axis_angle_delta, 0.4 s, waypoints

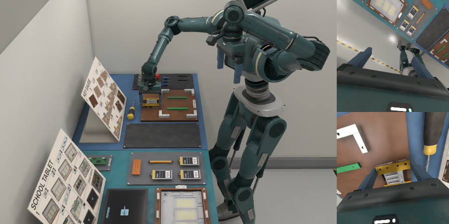R 431 -303 31, 0 0 -100, 94 -35 0, 90. L 360 379 521, 0 0 -100, 0 -100 0, 110. Base. Camera 960 1428 1109, -29 -80 -53, -94 34 0

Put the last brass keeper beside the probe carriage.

right position: 0.0 0.0 -0.6; rotation: -0.04 -0.80 0.60 0.1; gripper: 8.0
left position: 0.0 0.0 0.0
base: 0.0 0.0 0.0
